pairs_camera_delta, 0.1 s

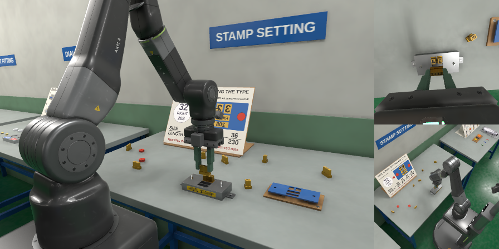R 53 128 756, 5 97 24, 83 10 -54, 30. Base. Camera 392, -5 -97 -24

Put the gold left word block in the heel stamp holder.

position x=+2 y=+14 z=+1 rotation rx=-0.2 ry=+0.0 rz=-0.1 grip=-30 | base forward=+0 left=+0 turn_left=+0.0
